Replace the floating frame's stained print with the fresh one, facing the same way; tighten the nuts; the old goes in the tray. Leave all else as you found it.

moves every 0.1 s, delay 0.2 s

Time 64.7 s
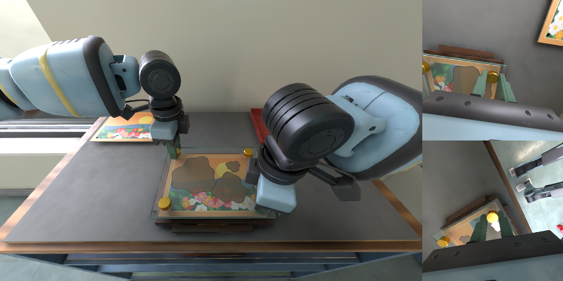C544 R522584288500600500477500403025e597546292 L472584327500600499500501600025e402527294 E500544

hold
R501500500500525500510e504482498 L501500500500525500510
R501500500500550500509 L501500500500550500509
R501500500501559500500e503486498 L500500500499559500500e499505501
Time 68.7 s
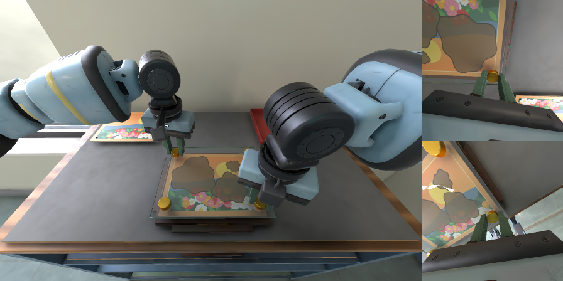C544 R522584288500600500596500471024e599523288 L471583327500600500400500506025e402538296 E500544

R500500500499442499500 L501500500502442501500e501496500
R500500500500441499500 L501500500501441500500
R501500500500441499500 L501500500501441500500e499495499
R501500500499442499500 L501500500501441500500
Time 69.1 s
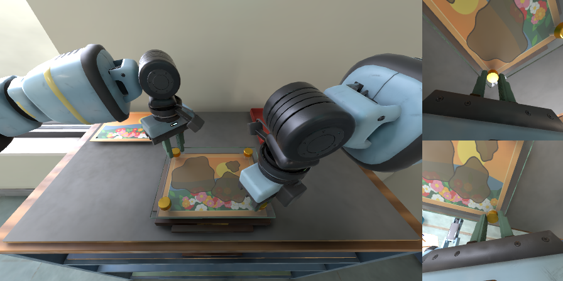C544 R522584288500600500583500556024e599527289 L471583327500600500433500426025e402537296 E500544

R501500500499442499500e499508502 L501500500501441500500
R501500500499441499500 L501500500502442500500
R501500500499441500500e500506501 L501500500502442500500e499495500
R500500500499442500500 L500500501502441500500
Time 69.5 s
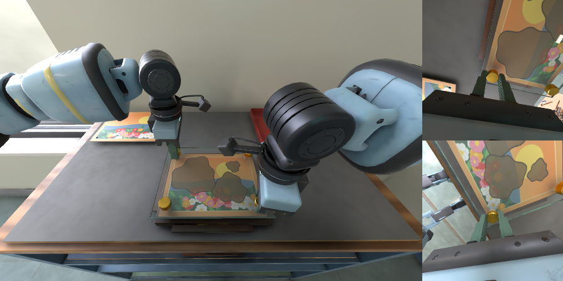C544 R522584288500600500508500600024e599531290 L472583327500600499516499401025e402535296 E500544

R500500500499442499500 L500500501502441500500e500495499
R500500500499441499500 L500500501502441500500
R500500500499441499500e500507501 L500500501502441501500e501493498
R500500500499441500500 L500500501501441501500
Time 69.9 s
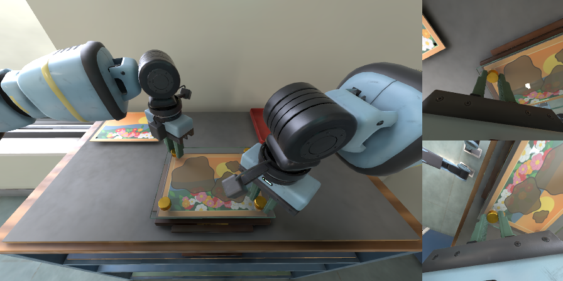C544 R522584288500600501428499569024e599534291 L471583327500600500587500450025e402533295 E500544

R500500500499442499500e499506501 L500500501502442501500e502494499
R500500500499442499500 L500500501502442501500
R500501500499441499500 L500500500502441500500e501493499
R500501500499441499500e498507502 L500500500501441500500
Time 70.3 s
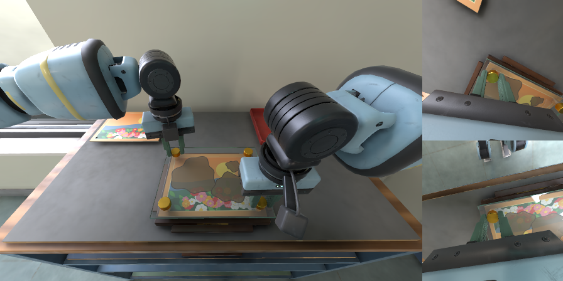C544 R522584288500600500401500487024e599538291 L472583327500600500593500536025e402531295 E500544

R500501500499441500500 L500500500501441500500
R500501500499441500500e499505501 L499500500501441500500e502492500
R499501500499446500500 L499500500501446501500
R499501500499466500500 L499500500501466501500
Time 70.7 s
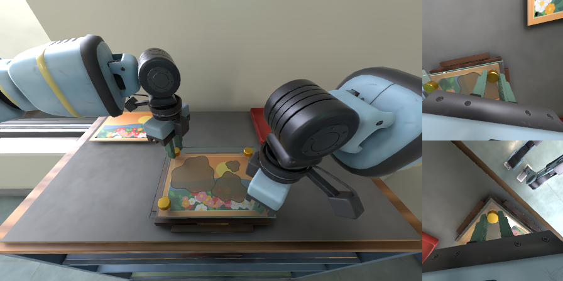C544 R522583288500600500448500415024e598541292 L472583327500600500530500595025e402528294 E500544

L499500500501488500500
hold
hold
R500500500500500500500
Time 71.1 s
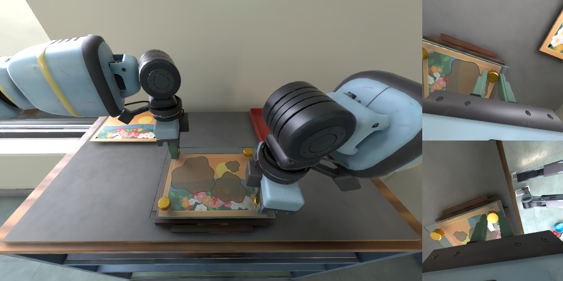C544 R522583288500600500487500401024e598542292 L472583327500600500489500599024e402526294 E500544

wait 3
R499500500500525500510e502491499 L499500500500525500510
R499500500500550500500e504480497 L499500500499550500500
R499500500501558500500 L499500500499558500500
R500500500501559501500e501491498 L500500500499559500500
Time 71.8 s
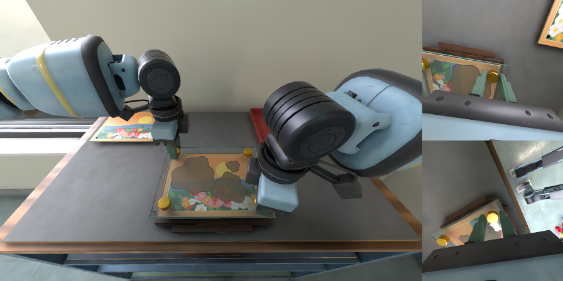C544 R522584288500600500462500408034e598541292 L471583327500600500515500599034e402527294 E500544

R500501500501559501500 L501501500499559500500e500506501
R500499500501558500500 L501499500499559500500
R500499500501558500500e501489498 L500498500499559500500
R500501500500559501500 L499501500498558500500
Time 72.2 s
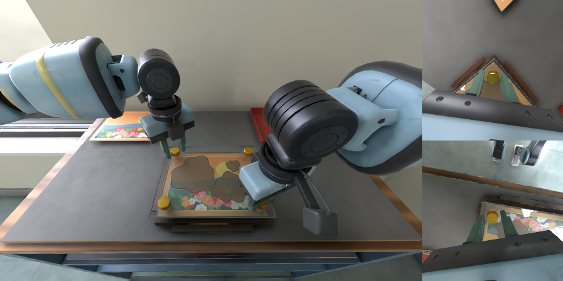C544 R522583288500600500404500472034e599535291 L471582327500600501586500551034e402529294 E500544

R500500500501558501500 L500500500499558500500e500505501
R500500500501558500500 L501500500499559500500
R500500500500559500500 L500500500499559500500e500504501
R500500500500558500500 L500501500499558500500
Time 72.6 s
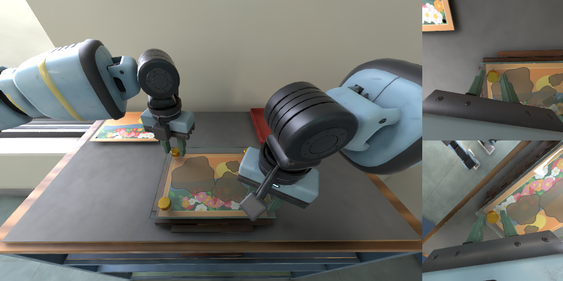C544 R522584288500600501417499556034e599532290 L471583327500600501593500464034e401532295 E500544

R500500500501556500500 L500500500499556500500
R500500500501554501500 L500500500499554500500e501503501
R500500500501555501500 L500500500499555500500
R501500500500557500500 L500500500499557500500e502501501
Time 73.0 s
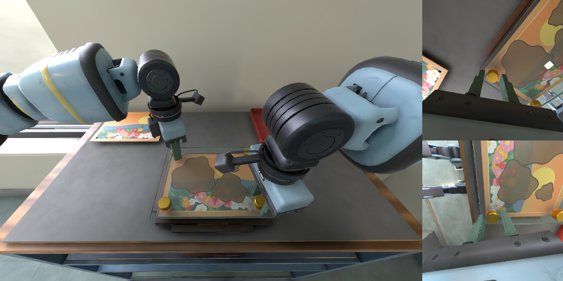C544 R522584288500600501490499599034e599529290 L471583327500600500533500406034e401535295 E500544

R500499500500558500500 L500500500499558500500
R500499500501559501500 L500500500499559500500
R500500500501558501500e500490497 L500500500499559500500e500503501
R500500501501558500500 L500500500499558500500
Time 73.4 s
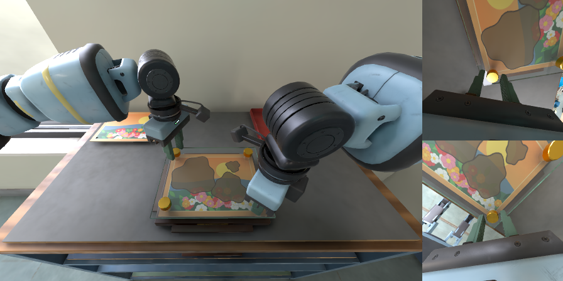C544 R522584288500600500570500572034e599526289 L471583327500600500449500414034e401536296 E500544

R500500500500559500500 L500500500499558500500
R500500500500559501500e500489496 L500501500499559500500e501503501
R500500500501559501500 L501500500499559500500
R500499500501558501500 L500499500499559500500
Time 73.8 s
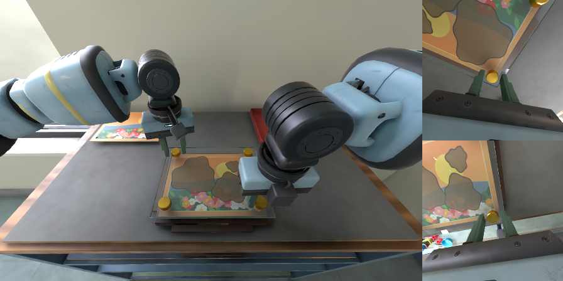C544 R522584288501600500600499491034e599522288 L471583327500600500401500485034e402538296 E500544

R500500500501558501500e499489496 L500500500499559500500e500501500
R500500500500557500500 L500501500499556500500
R500500500500539500500 L500500500499538500500
L500500500499515500500
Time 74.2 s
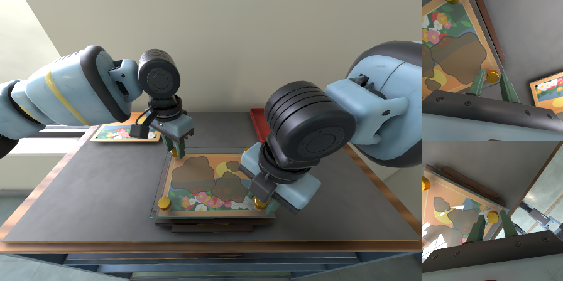C544 R522584288500600500556500417034e598517286 L471583327500600500426500568034e402539296 E500544

L500500500500503500500
R500499500500500500500 L500500500
hold
R500500500500498500481 L500500500500498500480
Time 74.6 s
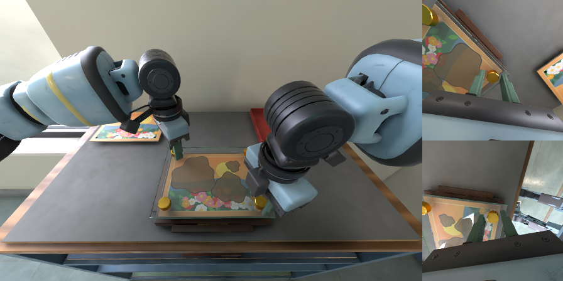C544 R522584288500600499535499406034e598515286 L471583327500600500445500583034e402539296 E500544

R500500500500480500500 L500500500500480500500
R500500500500457500500e501506502 L500500500501456500500e500496500
R500500500500445500500 L500500500501444500500
R500500500499442500500 L500500500501442500500
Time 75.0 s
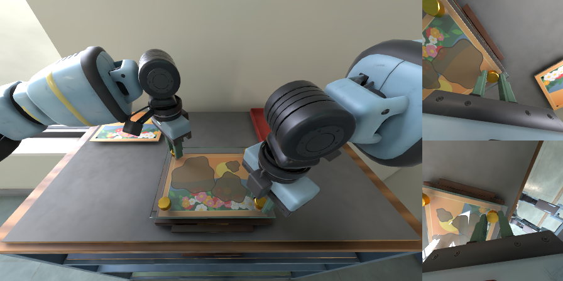C544 R522583288500600500554500416024e598516286 L471583327500600500428500569025e402539296 E500544

R500500500499441499500e500510504 L500500500501441501500e500495500
R500500500499441499500 L500500500502441501500
R500500500499442499500 L500500500502441501500
R500500500499442499500e499508503 L500500500501441501500e500495500
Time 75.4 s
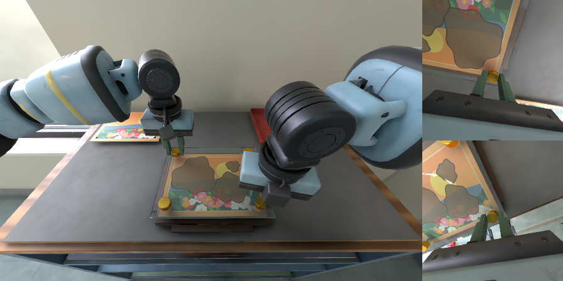C544 R522584288500600500599500488024e599521287 L471583327500600499401500488025e402538296 E500544

R500500500500441499500 L500500500501441500500
R500500500500441499500 L500500500501442500500
R500500500500442499500e500508502 L500500500501442500500e501495498
R500500500499442499500 L500500500502441501500
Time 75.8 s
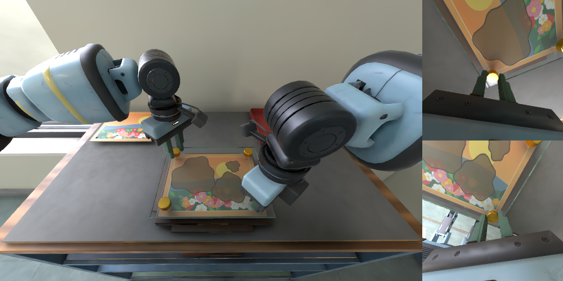C544 R522583288500600500572500570024e599525288 L471583327500600500447500415025e402536296 E500544

R500500500499442499500e501507502 L500500500502441501500
R500500500499442500500 L500500500502441500500
R500500500499441500500 L499499500502441500500e499494500
R500500500499441499500 L499499500502442500500
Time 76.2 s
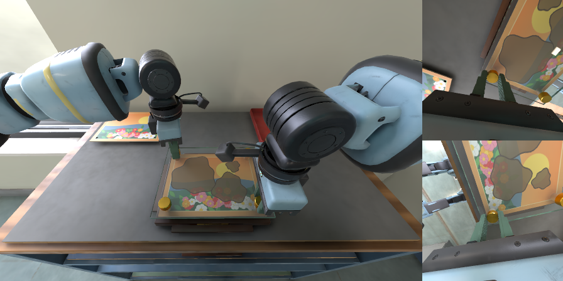C544 R522583288500600500492500600024e599529290 L472583327500600500533500406025e402535296 E500544

R500500500499442499500e499507502 L499499500502441500500e500494499
R500500500499442499500 L499499500501441501500
R500500500499441500500e501506501 L499500500501441501500e501492499
R500500500499442500500 L500500500501442501500
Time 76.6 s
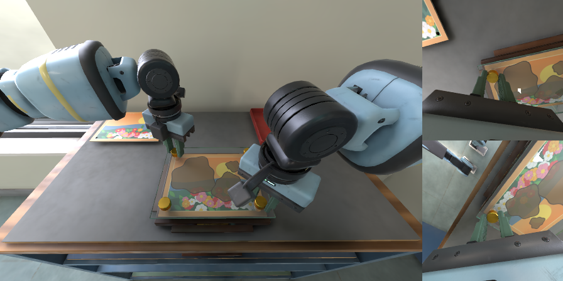C544 R522583288500600500417500557024e599533290 L471583327501600500594499467025e401533295 E500544

R500500500499442499500 L499500500501442501500
R499500500499441499500e497506502 L499500500501441501500e502493499
R499500500500441500500 L499500500501441501500
R499500500500442500500 L499500500501442501500
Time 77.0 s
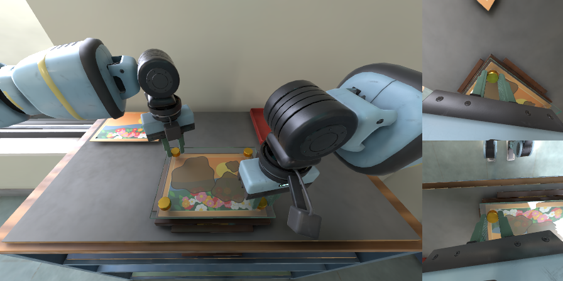C544 R522583288500600500404500471024e599536291 L471583327501600500585500552025e401531295 E500544

R499500500499442500500 L500500500501441501500e502492499
R499500499499443500500 L499500500502442501500
R499501499499461500500e498504501 L499500500501461501500
R499501499499485500500 L499500500501485500500
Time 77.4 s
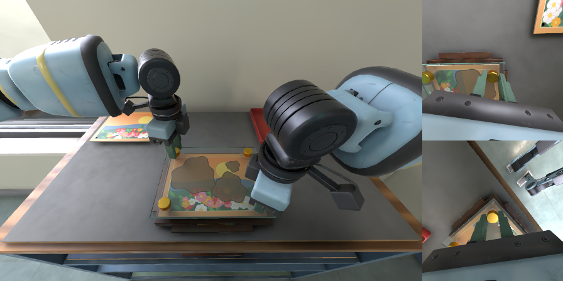C544 R522583288500600500461500408024e598540292 L471583327500600499513501599025e402528294 E500544

hold
hold
R499501499500525500510 L500500500500525500510
R499501499500550501500e502492498 L500500500499550500509
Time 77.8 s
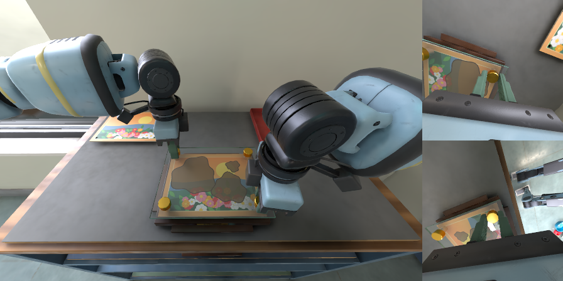C544 R522583288500600500484500401024e598541292 L471583327500600500489500599025e402526294 E500544

R499500500500558501500 L499500500499559500500
R501499500501558500500 L500499500499558500500e500505501
R501500500501559500500 L501500500499558500500
R500500500501559500500e501492498 L501499500499559500500e500504500
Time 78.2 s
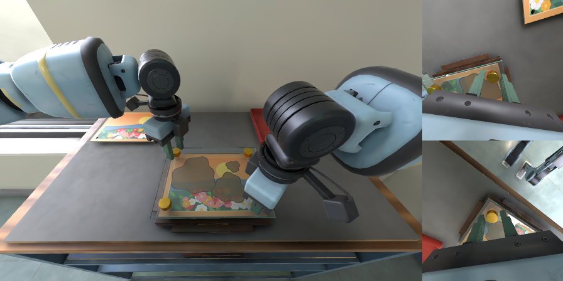C544 R522583288500600500425499434034e599538291 L471583327500600500556500583034e402529295 E500544

R500500500500558500500 L500500500499559500500
R500500500500558501500 L500500500499558500500e500505501
R500500501501558500500 L500501500498559500500
R500500500501558500500e501490498 L500500500498559500500e500503501
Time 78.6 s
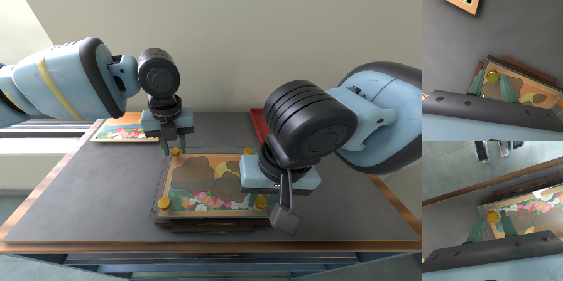C544 R522583288500600500402500517034e599535291 L471583327500600500600500508034e402531295 E500544

R500500500501559500500 L500500500499559500500
R500500500501558500500 L500499500499558499500
R500500500501558501500e500491498 L500501500499558500500e499504502
R500500500501558501500 L500500500499558500500
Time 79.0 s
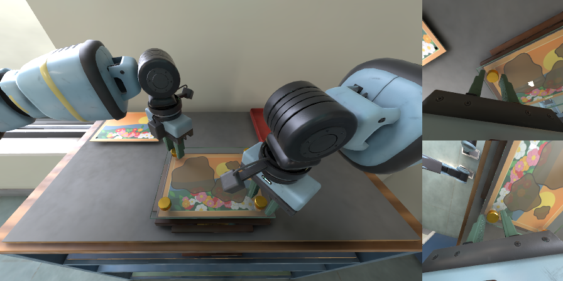C544 R522583288500600500452500588034e599532290 L471583327500600500569500427034e402533295 E500544

R500500500500558500500e501490498 L501500500499559500500
R500500500500558500500 L500500500499559500500
R500499500501559500500 L500500500499558500500e499503500
R500499500501559501500e500490497 L500500500499558500500
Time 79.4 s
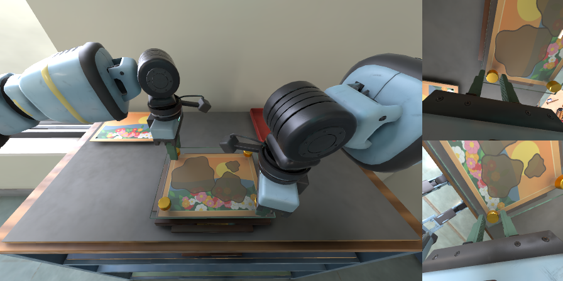C544 R522583288500600500537500593034e599528289 L471583327500600500487500401034e402535296 E500544

R500500500501558501500 L500500500499559500500
R500500500500558501500e499490497 L500500500499559500500
R500501500500558501500 L500501500499558500500
R500500500501559500500e499489497 L500499500499559500500e501501500
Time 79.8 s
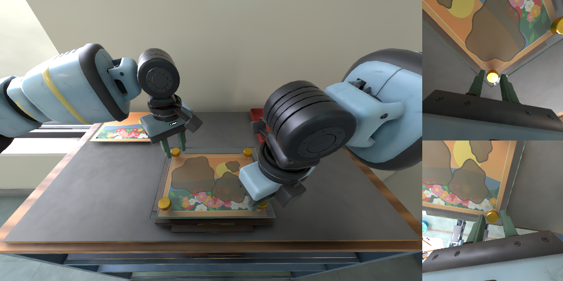C544 R522583288500600500595500530034e599524288 L471583327500600500415500448034e402537296 E500544

R500500500501558500500 L500500500499559500500
R500499500501558501500e498489496 L500500500499559500500
R500499500501559501500 L500501500499559500500
R500500500500555501500e499489496 L500500500499554500500e500500501
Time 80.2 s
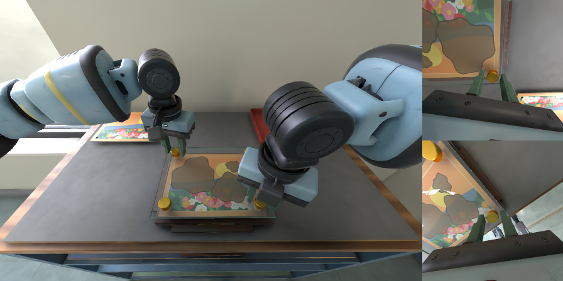C544 R522584288500600500584500445034e598519287 L471583327500600500406500534034e402538296 E500544

R500500500500533500500 L500500500499533500500
R500500500500511500500 L500499500500512500500
L500500500
R500500500500500500500
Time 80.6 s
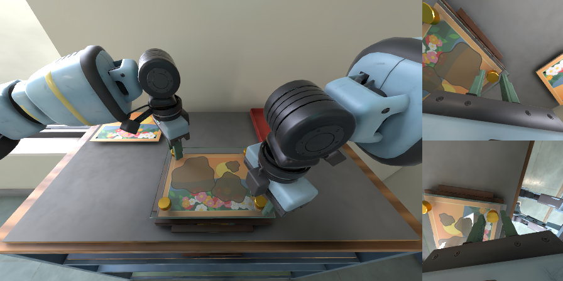C544 R522583288500600500535500406034e598515286 L471583327500600500444500583034e402539296 E500544

hold
R500500500500496500481 L500500500500495500481
R500500500500475500500 L500500500500475500500
R500500500500453500500 L500500500501454500500
R500500500499444500500e501510503 L500500500501444500500e500496500
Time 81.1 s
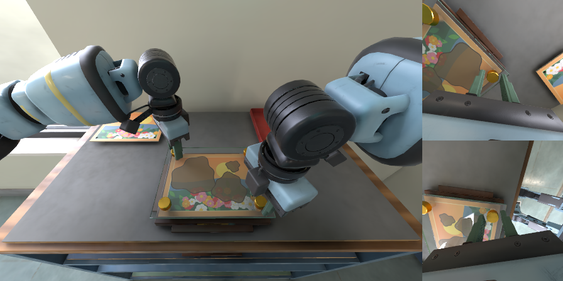C544 R522583288500600500536500407033e598515286 L471583327500600500442500582031e402539296 E500544

R500500500499442499500 L500500500501441500500
R500500500499441499500 L500500500501441500500
R500500500499442499500e501509503 L500500500501442500500e500494498
R500500500499442499500 L500500500501441501500
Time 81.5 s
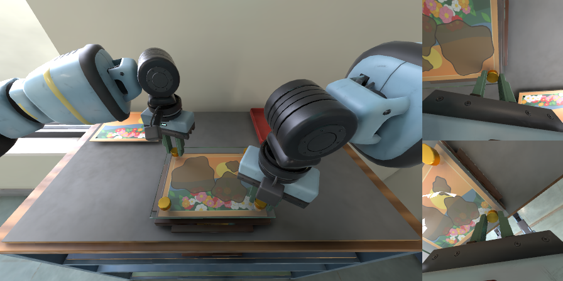C544 R522583288500600500592500460025e599519287 L471582327500600500401500517025e402538296 E500544

R500500500499441499500 L500500500502441501500
R500500500499442499500e500509503 L500500500502442501500
R500500500500442499500 L500500500501441500500
R500500500500441500500e500508502 L500500500501441500500e498495500
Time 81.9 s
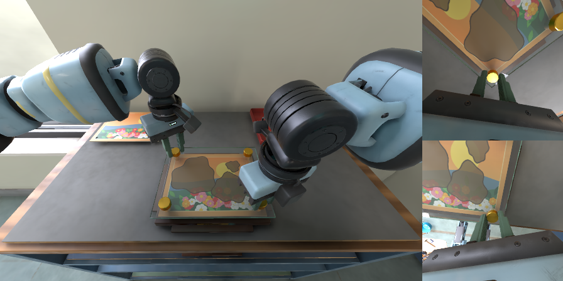C544 R522583288500600500589500546025e599525288 L471583327500600500425500434025e402537296 E500544

R500500500499441500500 L500500500502441500500
R499500500499442499500 L500500500502442500500e499494499
R499500500499442499500e499508503 L500500500502442500500
R499500500499442500500 L500500500502441500500
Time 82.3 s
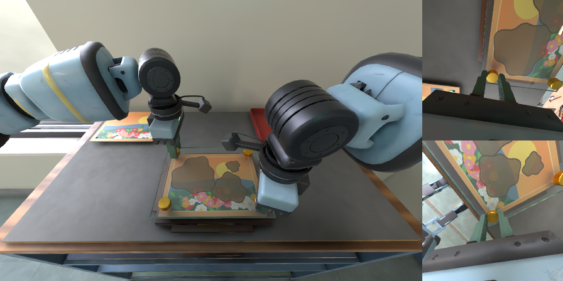C544 R522583288500600500520500598025e599528289 L471583327500600500505500400025e402535296 E500544

R499500500499441500500e501507501 L500500500502441500500
R499500500499441500500 L500500500501442501500e502495500
R499500499499442500500 L499500500501441501500
R499500499499442500500 L500500500501441501500
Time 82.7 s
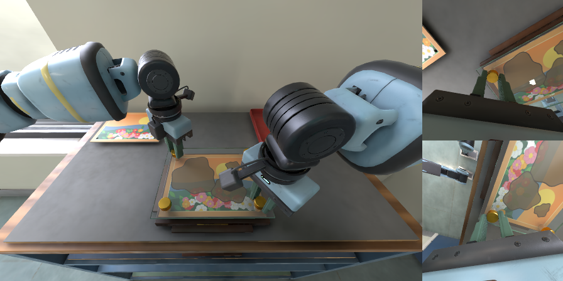C544 R522583288500600501437499578025e599532290 L471583327501600500581500441025e401533295 E500544

R500500499499441499500 L499500500501441501500e501493499
R500500500499442499500 L499500500502442500500
R500500500499442500500e498507501 L500500500502442500500
R500500500499442500500 L500499500501441500500
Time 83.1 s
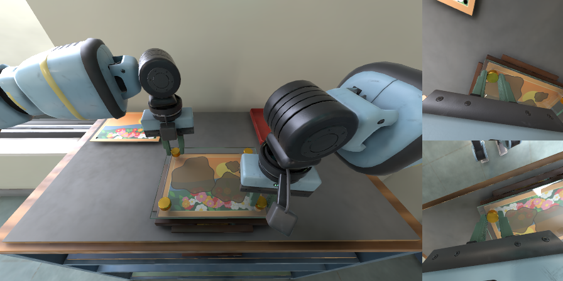C544 R522583288500600500400500500024e599536291 L471583327500600500597500526025e402530295 E500544

R500499499499442500500e499506501 L500499500501441500500
R499499499499442500500 L500499500501442500500e502492499
R500499499499445500500 L500498500501446500500
R500499500499466500500 L500498500501466500500
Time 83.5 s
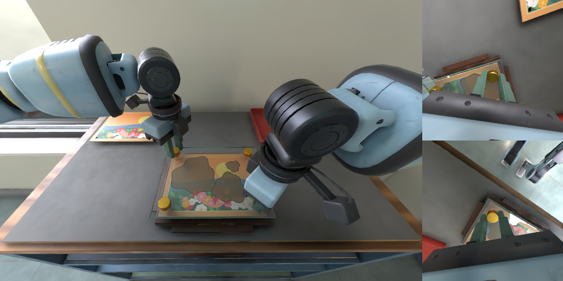C544 R522583288500600500437500423024e598539291 L471582327500600500541500591025e402528294 E500544

R500499500500488500500
L499500500500498500500
R500500500
R500499500 L500499500
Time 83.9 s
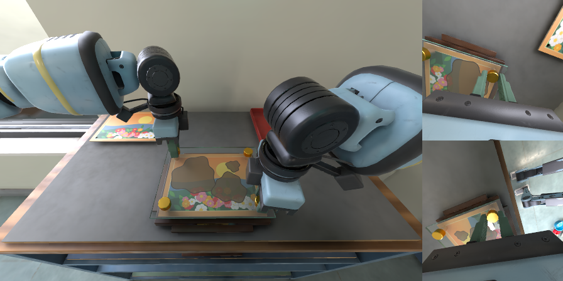C544 R522582288500600500485500401024e598541292 L472582327500600500489500599025e402526294 E500544

R500494500 L500494500
R500489501500503500500 L500489501500503501500
R499487510500517500500e497489500 L501487508500518500500
R499487522500531500500e498486500 L502488517499534500500e508499503
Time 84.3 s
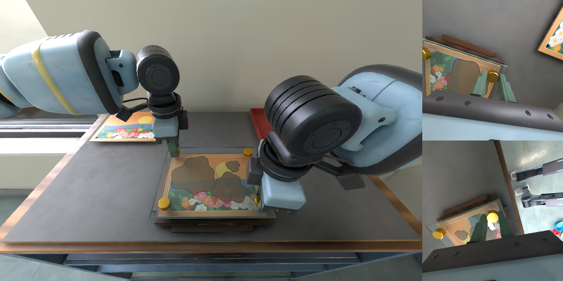C544 R522581288500600500485500401024e598540292 L471581327500600500489500599025e402526294 E500544

R498491529500539500500e498488500 L502491523499543500500e512501505
R498495533501542500500 L503495526499546500500e515502506
R499498534501543500500 L502498527499547500500
R499498535501544500500 L502498528500548500500
